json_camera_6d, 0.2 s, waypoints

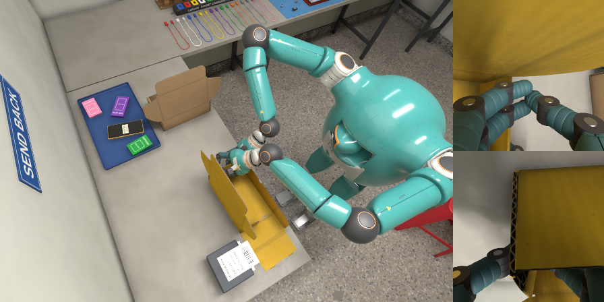R 14 69 1005, -58 65 50, 52 76 -39, 12, tips 0 -13 143, 12 18 147, -12 14 145. L -37 59 933, -73 20 65, -38 -92 -14, 0, tips 0 5 144, 12 -4 146, -12 -4 146. Base. Camera 956, 5 -48 -88
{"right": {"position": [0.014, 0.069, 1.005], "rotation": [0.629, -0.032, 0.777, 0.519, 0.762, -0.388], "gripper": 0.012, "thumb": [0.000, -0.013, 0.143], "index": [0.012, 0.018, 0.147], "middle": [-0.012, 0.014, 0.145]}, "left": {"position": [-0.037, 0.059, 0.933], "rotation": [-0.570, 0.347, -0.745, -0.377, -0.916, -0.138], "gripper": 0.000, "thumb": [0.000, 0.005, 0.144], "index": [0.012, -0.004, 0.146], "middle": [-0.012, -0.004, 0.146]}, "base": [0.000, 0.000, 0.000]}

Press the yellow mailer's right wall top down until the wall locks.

{"right": {"position": [0.014, 0.070, 1.006], "rotation": [0.629, -0.034, 0.776, 0.519, 0.762, -0.388], "gripper": 0.000, "thumb": [0.000, 0.005, 0.134], "index": [0.012, -0.001, 0.139], "middle": [-0.012, 0.000, 0.140]}, "left": {"position": [-0.035, 0.059, 0.933], "rotation": [-0.570, 0.347, -0.745, -0.377, -0.916, -0.138], "gripper": 0.001, "thumb": [0.000, 0.004, 0.144], "index": [0.012, -0.004, 0.146], "middle": [-0.012, -0.003, 0.146]}, "base": [0.000, 0.000, 0.000]}
